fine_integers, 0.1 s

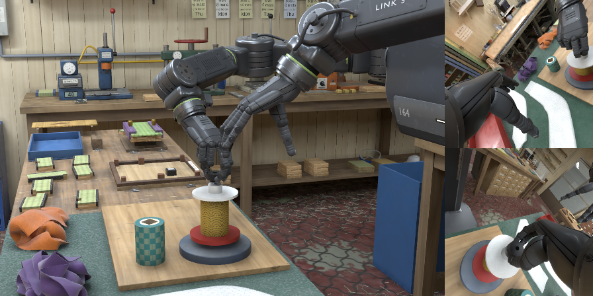R 537 -85 169, -1 1 -100, -41 91 2, 25, tips 13 21 104, 20 59 105, 5 58 105, -8 35 48, -18 34 43. L 535 136 266, 0 0 -100, -94 34 0, 81, tips 13 10 103, 18 -89 104, 3 -90 105, -11 -90 102, -24 -88 86. Base. Camera 852 909 459, -31 -92 -22, -95 32 0
53663,-8507,16879,6549,-30672,-243,2459,1296,2101,10433,1995,5885,10499,541,5756,10520,-823,3471,4765,-1820,3439,4322,53461,13578,26636,-18050,25711,-28,8060,1266,1035,10330,1773,-8905,10425,333,-8955,10524,-1054,-9010,10210,-2366,-8789,8573,0,0,0

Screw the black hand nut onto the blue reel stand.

53641,-8630,16812,4669,-31044,-55,989,1396,3801,9933,1895,4985,10299,541,4856,10220,-828,3482,4741,-1820,3539,4222,53503,13574,26617,-18049,25711,-22,8060,1265,1035,10330,1774,-8905,10425,333,-8955,10524,-1054,-9010,10210,-2366,-8789,8573,6,-5,1
